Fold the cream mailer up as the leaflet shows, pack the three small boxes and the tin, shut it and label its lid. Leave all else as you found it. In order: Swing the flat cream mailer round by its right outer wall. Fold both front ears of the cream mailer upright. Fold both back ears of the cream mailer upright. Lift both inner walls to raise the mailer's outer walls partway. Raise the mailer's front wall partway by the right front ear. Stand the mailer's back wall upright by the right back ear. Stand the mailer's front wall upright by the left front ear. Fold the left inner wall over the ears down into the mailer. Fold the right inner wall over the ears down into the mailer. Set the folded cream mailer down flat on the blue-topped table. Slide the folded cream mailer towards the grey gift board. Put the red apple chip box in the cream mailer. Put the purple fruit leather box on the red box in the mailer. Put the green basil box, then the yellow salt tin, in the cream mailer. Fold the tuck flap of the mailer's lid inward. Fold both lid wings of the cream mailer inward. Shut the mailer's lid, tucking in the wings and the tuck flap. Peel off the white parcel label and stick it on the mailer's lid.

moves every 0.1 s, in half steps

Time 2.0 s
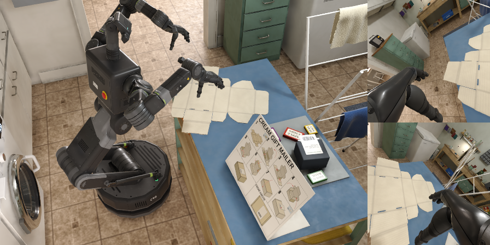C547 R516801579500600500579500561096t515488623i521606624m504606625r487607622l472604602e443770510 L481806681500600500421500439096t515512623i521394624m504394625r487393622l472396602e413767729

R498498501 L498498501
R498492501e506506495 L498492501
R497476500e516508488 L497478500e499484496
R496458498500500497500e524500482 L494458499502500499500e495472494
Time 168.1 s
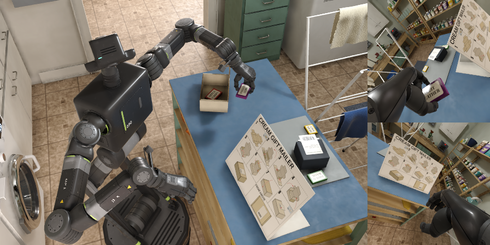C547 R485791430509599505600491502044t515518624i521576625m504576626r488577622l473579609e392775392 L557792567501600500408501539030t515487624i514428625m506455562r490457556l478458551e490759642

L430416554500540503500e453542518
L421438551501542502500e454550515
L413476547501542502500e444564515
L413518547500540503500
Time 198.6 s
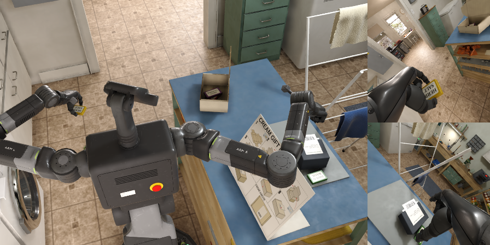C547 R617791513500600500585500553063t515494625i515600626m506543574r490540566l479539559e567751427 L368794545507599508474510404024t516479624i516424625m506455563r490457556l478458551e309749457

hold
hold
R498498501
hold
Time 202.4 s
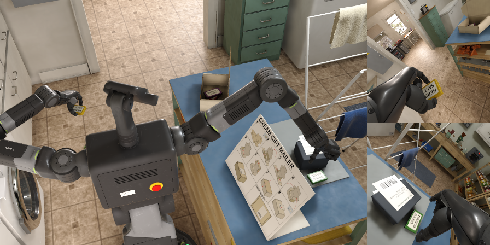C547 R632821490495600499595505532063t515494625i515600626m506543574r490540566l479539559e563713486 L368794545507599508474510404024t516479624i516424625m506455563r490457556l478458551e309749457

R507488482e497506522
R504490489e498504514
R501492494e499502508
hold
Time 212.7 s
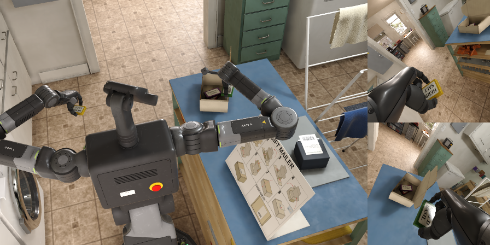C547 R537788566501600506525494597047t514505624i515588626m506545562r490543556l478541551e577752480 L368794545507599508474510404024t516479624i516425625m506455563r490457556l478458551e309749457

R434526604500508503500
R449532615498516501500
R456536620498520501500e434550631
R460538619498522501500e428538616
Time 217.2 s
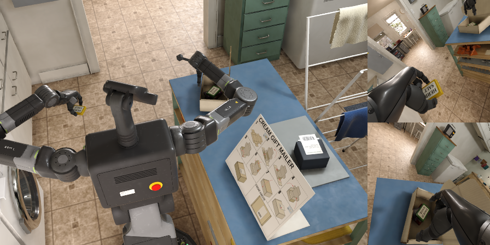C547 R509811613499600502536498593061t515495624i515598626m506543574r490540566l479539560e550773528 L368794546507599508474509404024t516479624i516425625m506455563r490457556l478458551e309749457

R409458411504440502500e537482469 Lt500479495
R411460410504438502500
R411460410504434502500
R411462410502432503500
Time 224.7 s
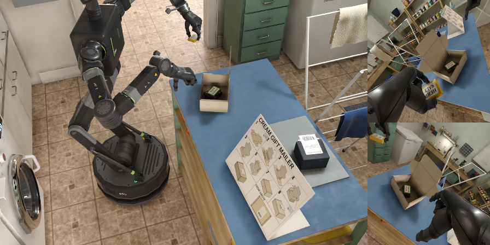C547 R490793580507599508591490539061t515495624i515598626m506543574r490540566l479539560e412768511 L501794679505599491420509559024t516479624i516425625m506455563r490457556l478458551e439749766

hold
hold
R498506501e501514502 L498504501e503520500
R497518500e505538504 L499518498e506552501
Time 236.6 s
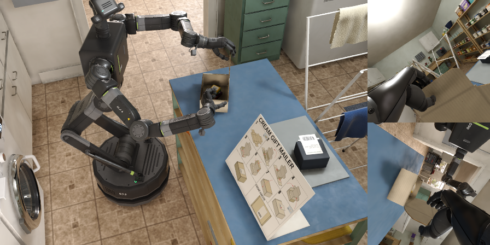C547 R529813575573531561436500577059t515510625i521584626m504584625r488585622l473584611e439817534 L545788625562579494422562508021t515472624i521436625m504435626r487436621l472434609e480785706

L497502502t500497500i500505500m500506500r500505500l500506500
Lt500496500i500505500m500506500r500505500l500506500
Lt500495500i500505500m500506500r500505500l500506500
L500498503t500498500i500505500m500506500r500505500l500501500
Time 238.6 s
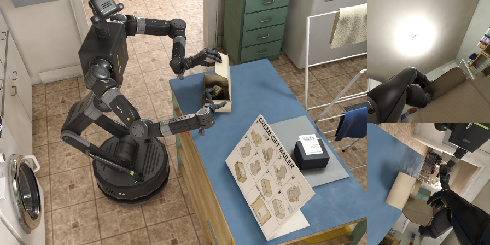C547 R529813575573531561436500577059t515510625i521584626m504584625r488585622l473584611e439818534 L532798626596525490476597503000t515461623i521448625m504448625r487448622l472441609e477802711

L497566502497500470500e489546486
L505560504498500471500m501508496r501508496e491540482
L511550501496500472500
L514544502496500478500
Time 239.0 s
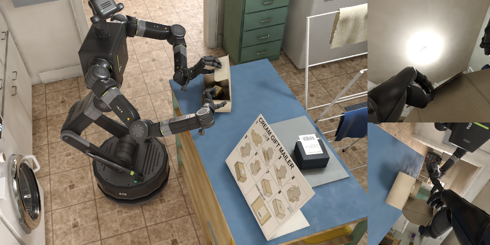C547 R529813575573531561436500577059t515510625i521584626m504584625r488585622l473584611e439817534 L532805626599504490496600501001t515463624i521448625m505447625r487448622l472441609e475809708

L516540501498500484500
L514532502t502483493m500507497r501505498
L508522501499500506500t501487495i499507497m500506497r501504498
L500500503501500522500t500496499i500503499m500503499r501502499
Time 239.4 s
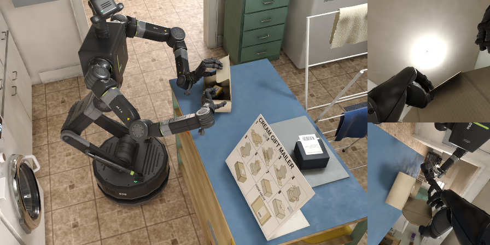C547 R529813575573531561436500577059t515510625i521584626m504584625r488585622l473584611e439817534 L533807626599495490505600500003t515461623i521445626m505443627r487445623l472441609e475812705

L491478505501500534500t500502500i500501499m500502499r500501499l500499500
L489460506502500539500t500503500i500501499m500501499r500501499l500498500e506466528
R500498507 L492452503502500539500t500503500i500500499m500499499r500499499l500497500e509460521
R517506522500502500500 L497452502501500534500t500503501i500498500m500498500r500498500l500497500e509462515
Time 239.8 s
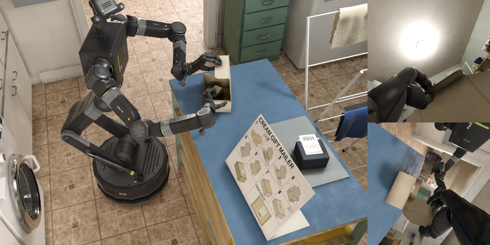C547 R529813576573531561436500577059t515510625i521584626m504584625r488585622l473584611e439817534 L532801626597520490480598502006t515465623i522444625m505443626r487445622l472438609e476806710

R532514538 L498458501502502529500t500506501i500493500m500493500r500492500l500494500
R529510531500502500500 L484468505502500519500t500506501i500491500m500492500r501492499
R511502514 L466476508506498511500t500502500i500496500m500496500r501494499l500499500
L461486515522492519500t500505500i500494500m500494500r501493499l500496500
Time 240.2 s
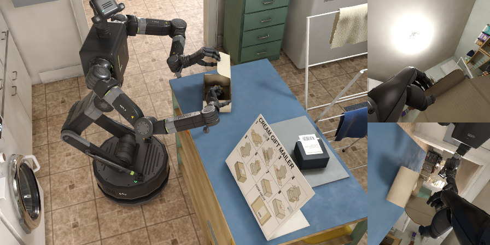C547 R535816580573531560437500577059t515510625i521584626m504584625r488585622l473584611e443817538 L529796627594532491468595504018t515470624i522436625m505436626r487437622l472434609e477802712

L469490522543484533500t500510500i499491500m500490500r500490500l501491500e510454500
L473494531561480546500t500516501i499484500m500486500r500486500l500487500e511438489
L474496535569480553500t500518501i499482500m500485500r500488500l500483500e512432486
L474500538569486558500t500513500i500488500m499488500r500488500l500488500e509434485
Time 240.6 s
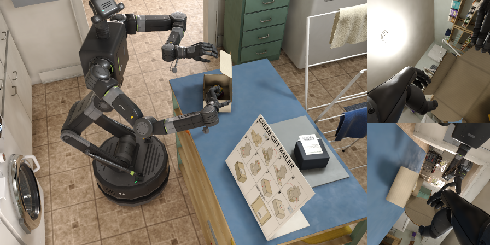C547 R534816580574531560437500577059t515510625i521584626m504584625r488585622l473584611e443817538 L522796634578558524437569535052t515486625i521419625m505421626r488422622l472418609e479791711

L474502538569494560500r500492500
L476502541566506563500l501498500
L479502541561518566500
L484506545554528567500
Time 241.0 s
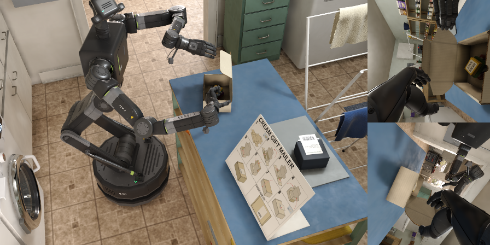C547 R534816580574531560437500577059t515510625i521584626m504584625r488585622l473584611e443818538 L517797642554568549421521558060t515491624i521416625m504416626r487416622l473413609e479780711

R498498504 L487508545546538566500
L490508546536550563500
L494508545527560558500
L501510544513570550500
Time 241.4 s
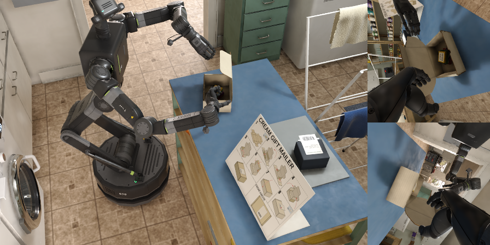C547 R534816580574531560437500577059t515510625i521584626m504584625r488585622l473584611e443818538 L515800652541575552454467582060t515491624i521416625m504416626r488416622l473413609e477777719

L507512545503576543500
L514514547493580533500
L521516547483582523500e470538566
L528520546472582509500
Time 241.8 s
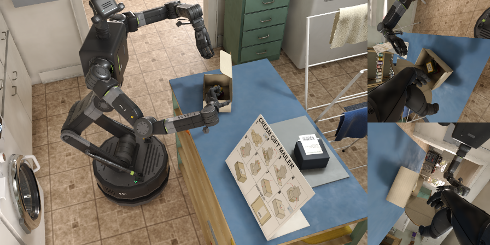C547 R534816580574531560437500577059t515510625i521584626m504584625r488585622l473584611e443818538 L519803660545586522513469594060t515491624i521416625m504416626r487416622l473414609e473783732

L531520544462580496500
L536524543454574483500
L542524541448568472500
L544528537445558461500
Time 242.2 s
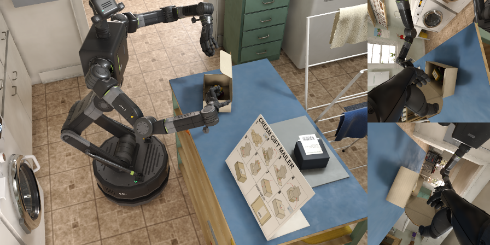C547 R534816581574531560437500577059t515510625i521584626m504584625r488585622l473584611e443817538 L528808667554578468557494582060t515491624i521416625m504416626r487416622l473414609e465796743

L546530530445550454500
L550534519448538452500
L554534504452530454500
L550530487464522467500
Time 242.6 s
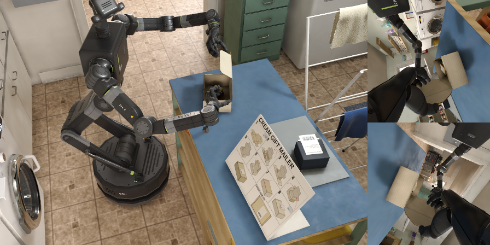C547 R534816581574531560437500577059t515510625i521584626m504584625r488585622l473584611e443817538 L539814668559540430576501565060t515491624i521416625m504416626r487416622l473414609e461812742

L542524476477514477500
L524512479489506489500
L505504491
hold
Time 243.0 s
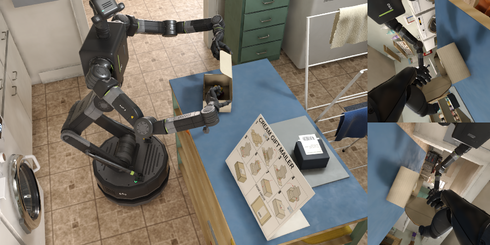C547 R534816580574531560437500577059t515510625i521584626m504584625r488585622l473584611e443817538 L543816665559531425579501562060t515491624i521416625m504416626r487416622l473414609e464815734

L497498502502500499500
hold
hold
hold
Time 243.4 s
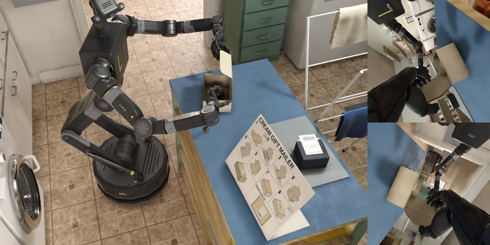C547 R534816581574531560437500577059t515510625i521584626m504584625r488585622l473584611e443817538 L543816665559531425579500562060t515491624i521416625m504416626r487416622l473414609e464815734

hold
R497498500 L498498497
R499498498 L498498497
hold
hold
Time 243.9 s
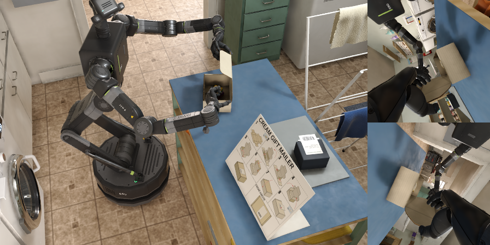C547 R534816580574531560437500577059t515510625i521584626m504584625r488585622l473584611e443817538 L543816664559531425579500562060t515491624i521416625m504416626r487416622l473414609e464815734

hold
R517504512 L507502487500494500500
R539510525 L519508473500490500500
R554514531500498500500 L526514462500488500500e510502480
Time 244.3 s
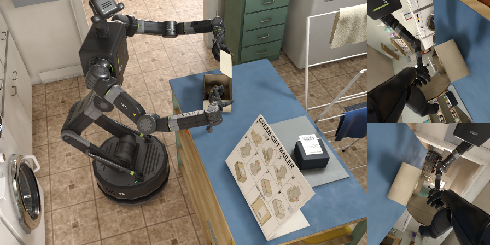C547 R540817583573531561436500577059t515510625i521584626m504584625r488585622l473584611e446816541 L546817661562531428576500565060t515491624i521416625m504416626r487416622l473414609e465816732

R553512530t500501500i500498500m500498500r500498500l499504499 L526514465500488500500t500498500i500502500m500502500r500502500l500502500
R528508526t500505500m500499500l499501498 L508506471499490498500t500494500
R499500521t500502500m500498500r500498500l499504499 L491498482t500497500i500502500m500502500l500502500
R483496513r500497500l500499499 L482496486t500497500r500503500l500502500
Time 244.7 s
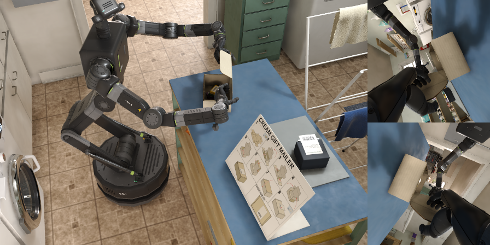C547 R545819588573531561436500577055t515513625i521582626m504583625r488583622l472586610e452813548 L548819656566531431572500569054t515487624i521418625m504418626r488417622l473416609e465817731

R483496511499504498500t500506500i500496500m500497500r500495500l500495499 L483496488500498500500t500493500i500504500m500503500r500505500l500505500
R485500509500520500500t500504500i500495500m500495500l500497499 L484500489501482502500t500497500i500505500m500505500l500504500
R483502511500536500500t500504500i500495500m500495500r500495500l500497500 L483502491501462502500t500497500i500502500m500501500r500504500l500504500
R479498511500546500500t500497500i500496500m500495500r500496500l500496500e431554457 L477500490500452500500t500494499i500502500m500501499
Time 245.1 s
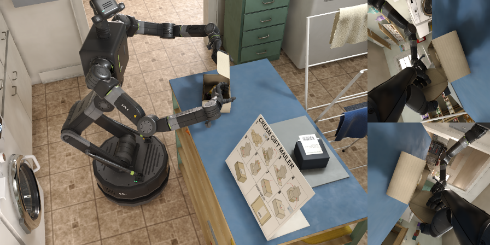C547 R542820590582532547450500587047t515516625i521577626m504578625r488578622l472582609e445821543 L546820654577532444559500581048t515485624i521421625m504421626r488423622l473421609e461820735

R478496514502548499500t500503500i500499500m500501500r500495500l500493500e438540459 L477496490499452498500t500492499i500502500
R481498515502544499500t501509499i500497500m500500499r500499500e448528469 L479498489499456498500t501488498i500504499m500502499
R485498514502538499500t501517498i500494499m500499499r500498500 L483500488500460500500t501489498i500504499
R489498516500536500500t501518497r500498500 L485500484500464500500
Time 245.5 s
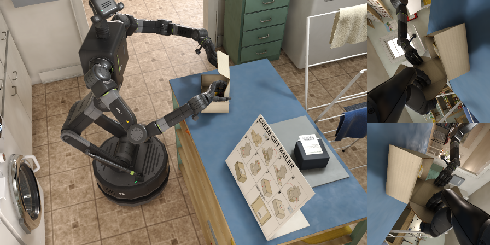C547 R540819591592531523476500597043t516518624i521574625m504577625r488575622l472575609e434827536 L543820653589532467535500594040t516479623i521425625m504422625r488423622l473422609e456818744

R489500521500536500500t500516498i500493499m500495500l500499500 L484500479500466500500t500488499i500506500m500505500r500505500l500504500
R487500523499536498500t500512498i500494499m500495500r500498500l500496500 L485498477499466498500t500489499m500506500l500505500e497554460
R485494517500528497500t500505499i500496499l500495500 L486492485499470498500t500494500i500503500r500505500l500505500e492566450
R480486503t500505499i500497500m500497500r500498500 L483486501t500495499i500502500e491540475
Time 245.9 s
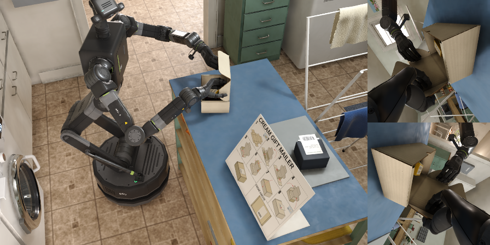C547 R537819594595531500500500600022t516532622i521566624m504571624r488572622l472571609e430829534 L540819651594531489511500599025t516470623i521430625m504428625r488428622l473427609e454826739

R479482496t500500501i500501500m500499500 L480482507t499500500i500499500m501500500e493508500
R484488502t500503500i500499500m500499500r500498500 L484488502t500497499i500501500m501500500
R491496512t500499500i500501500m500501500 L488494491t500501500i500499500
R494498515t500504499i500499500m500499500r500498500 L493498488t500496499i500502500m500501500
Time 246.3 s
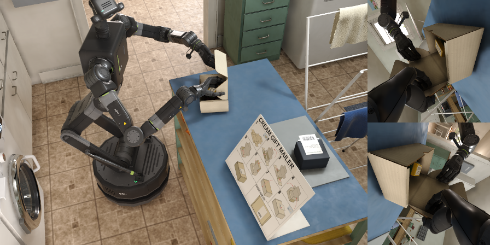C547 R535817594595531500500500600021t516532622i521566624m504571624r488570622l472570609e429829534 L537817650595531490511500599025t516470622i521430625m505428625r488429622l473427609e453827738

R495498514t500499500i500501500m500501500 L495498486
R496498511t500504499i500499500m500499500r500498500 L496498488t500492498i500506499m500505499r500504500l500504500
R497498510t499500500i500501500m500501500 L495498491t500496500i500503500m500504500r500505500l500505500
R497498510t500504499i500499500m500499500r500498500 L497498492t500495499i500504499
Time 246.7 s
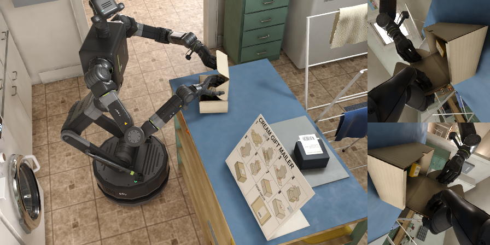C547 R534818596595531499501500600023t516531623i521566624m504571624r488568622l472570609e429830535 L537818648595531490511500599017t516466622i521435624m505432624r488433622l473431609e454828736

R497496510t500505499 L497498492t500496499m500502500
R496496508t500510498i500495500m500495500r500498500l500497500 L498498494t500493498i500504499m500503499r500503500l500503500
R496496508i500495499l500496500 L498496494
R499496511t500510497i500495499m500496499r500498500l500495500 L498496491m500503500
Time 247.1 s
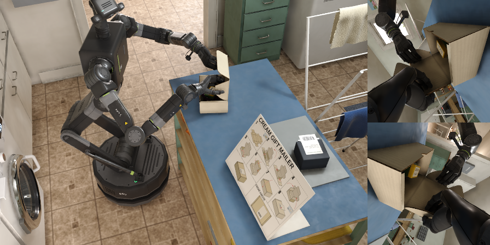C547 R534818597595531499501500600015t517534623i521561624m504566624r488566621l472567609e430830535 L537817647595531490510500599013t516465622i521439623m505435624r488436622l472434609e454829735

R499496516t499509497i500496499m500496499l500495500 L497498487t500492498i500502500r500502500l500502500
R501498517r500498500 L498498484m500502500
R502498519m500498500 L498498481t500492498i500502500r500502500l500502500
R502496519t500507498i500499500m500499500r500498500 L501496482t500492498i500502500m500502500r500502500l500502500
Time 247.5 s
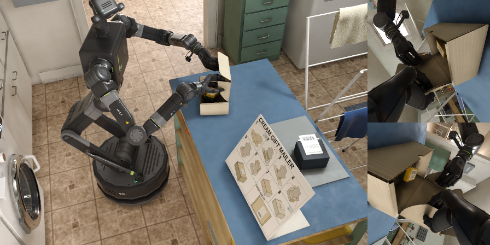C547 R535818600595531499501500600008t516538621i521558623m504563624r488564621l472563609e431831537 L537818644595531490510500599008t517462622i521441623m505437624r488438622l472436609e455829733

R501496517t500501500i500502501m500500501r500499500l501499500 L501496484r500502500l500502500
R500498510t499497502m500501501 Li500502500m500502500r500502500l500502500
Rt499497502i500502501m500500501l500498500 Lt500495499i500502500m500502500r500502500l500502500
Lt500494499r500503499
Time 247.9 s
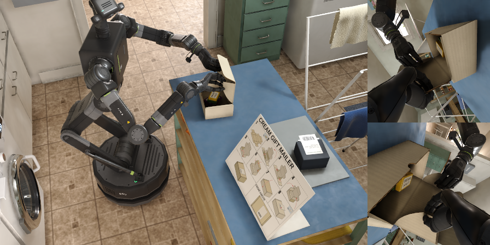C547 R535818602595531499501500600012t515535623i521560624m504564625r488563621l472562609e432831539 L537817643595531490510500599004t516460621i521442624m505439624r488439622l472439609e456830731

Rt500502500i500499500m500499500l500498500 Li500502500m500502500l500502500
Rm500499500 Lt500493498i500503499m500502500l500502500
Rt500503499m500499500 L500498500i500504499m500503499l500502500
Ri500499500m500499500l500499500 Lt500492497l500502500
Rm500499500
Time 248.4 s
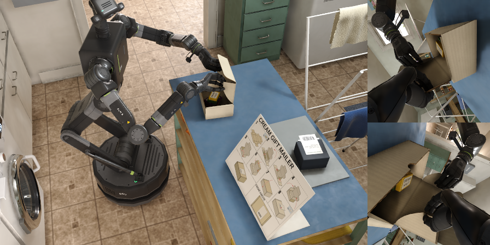C547 R535818602595531499501500600009t515536623i521559624m504562625r488563621l472560609e432831539 L537817643595531490511500599002t516459622i521443624m505441624r487440622l472441609e457830731

Lm500502500
hold
Lt501492497
Rt500502500
Li500504499m500503499
Ri500499500m500499500
Rt500503499l500499500 Lt501491497
Ll500501500
Ri500499500m500499500l500499500 Lr500501500
Rl500499500
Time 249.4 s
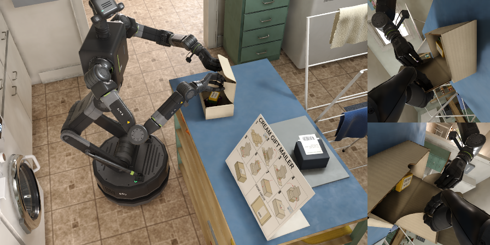C547 R535818602595531499501500600006t515538623i521557624m504560625r488563621l472558609e432831539 L537817643595531490511500599002t516459622i521443624m505441625r487440622l472443609e457830731

Li499504499
Lr500502499
hold
Lt501490496i500505498
Lm500503499r500501500
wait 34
Lt502489496r501500500
hold
hold
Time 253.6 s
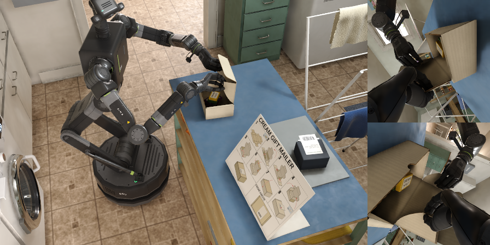C547 R535818602595531499501500600006t515538623i521557624m504560625r488563621l472558609e432831539 L537817643595531490511500599001t516458622i521443624m504441625r488440622l472443609e456830731

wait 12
Li500506498m500504498r499500501l500501500
hold
hold
Lm500504499r500502500
hold
hold
Lt502488495r500503499
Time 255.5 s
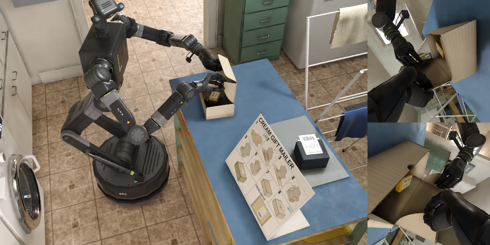C547 R535818602595531499501500600006t515538623i521557624m504560625r488563621l472558609e432831539 L537817642595531490511500599001t516458622i521444624m504441625r487440623l472444609e457830731

hold
hold
hold
hold
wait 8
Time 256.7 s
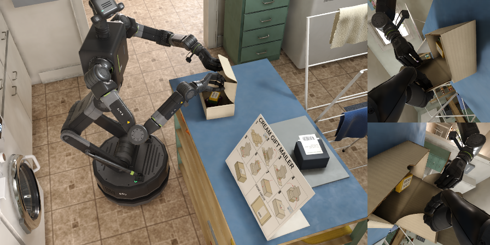C547 R535818602595531499501500600006t515538623i521557624m504560625r488563621l472558609e432831539 L537817642595531490511500599001t516458622i521444624m504441625r487441623l472444609e457830731

R504496492500496500500 L496500501t501492497i499504499m500502499r500502500
R508496481500494500500t500498500i500502500m500501500l500503500 L493500500500504500500t500498500i500501500m500501500r500501500
R508496471t500493501i500506501m500503500r500501500l500507500 L490498503500510500500t500501500i500499500m500499500r500499500l500499500
R504496472500498500500t500491502i500507501m500505501r500502500l500508500 L488498507500516500500t500501500i501498500m500498500r500498500l500498500
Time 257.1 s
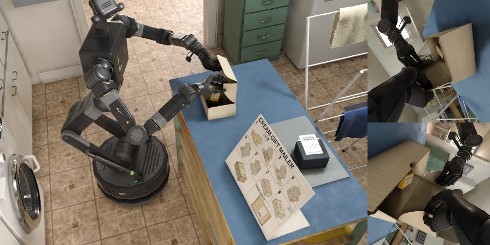C547 R537817598595531502498500600012t515534623i521561625m504562625r488564621l472562609e432829536 L536818643594531486515500599004t516461623i521443624m504441625r487440623l472443609e456828733

R504496472t500492502l500507500 L484496512500520500500t501501499i500497500m500497500r500497500l500497500
R506496472i500501500m500501500r499500500l500502500 L479496516500522500500t501498499i500501500m500501500r500500499l500501500
R508498474t499498501 L478496514500520500500t501501500i500498500m500498500r500498500l500498500
R510498477t500503500i500498500m500497500r500498500l500497500 L481498512498516501500t500499500i500501500m500501500r501500500l500499500
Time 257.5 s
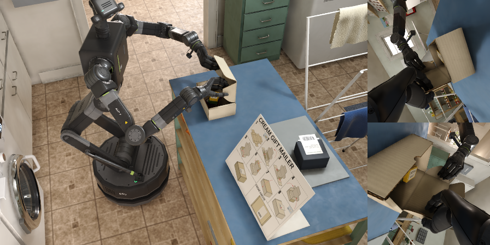C547 R538817592595531502498500600021t515528625i521563625m504564625r487564621l472566609e431827534 L532817645591531473529499596006t516461623i521442624m504439625r487438623l472442609e455822741

R508498484t500505499i501500500m500499500r500497500 L487496510498512501500r500499500l500499500
R507498490t501511497i500497499m500498499 L490498507500508500500m500501500r500501500
Rt500503499i500501500m499500500
Rt500506499i500498500m500498500r500497500l500498500 Lt500499499
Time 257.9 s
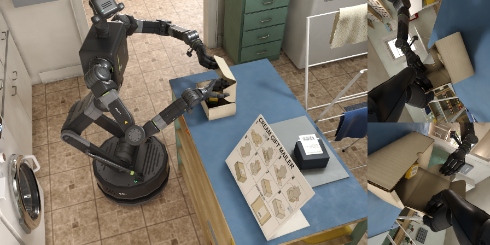C547 R540817590595531502498500600012t516535623i521562625m504562625r487562621l472564609e431826533 L531817646590531468533500594005t516461623i521442624m504440625r487439623l472441609e454819745

Rt500509497i500496499m500497499r500496500l500496500
Rt501509498m500497499 Lt499505502i500502501m500504500r501508499l501505500
Rt501509497i500495499m500498499 Lt499506502
Rt501506498r501498499 Lt499506502i500503501m500504500r500508499l501505500
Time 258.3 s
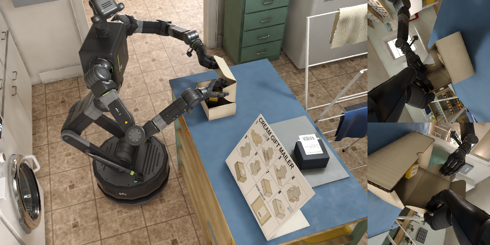C547 R540817590595531502498500600002t516542622i521558624m504559624r487559622l472560609e431826533 L531817646590531468534500594007t515466624i521444625m504443625r488444623l472446609e454819745

Rt501507497i500496499m500498499l501499500 Li500505500m500504500r500501499
Rm500497500l501498500 Li500505500m500504500
Li500505500m500505500
Rm500498500l500499500 Lt500495499i500502499m500500499r500502499l500502500
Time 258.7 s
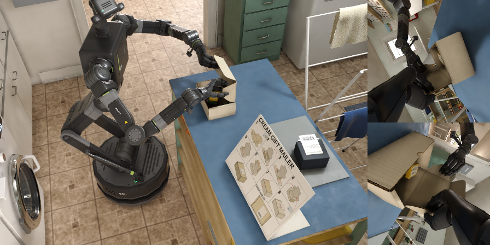C547 R540817591595531502497500600000t516542621i521557624m504558624r488559621l473558609e431826533 L531817646590531468534500594006t515468625i521448626m504446626r487444622l473447609e454819745

R499498498 Lt501488497i499504498m500501499
Rt501507498i499496499r500499500 Lt501483495i499506497m500503498r500502499
Li499508496m500505497r501503499
Rm500498499l500499500 Li499510496m500506497l501502499
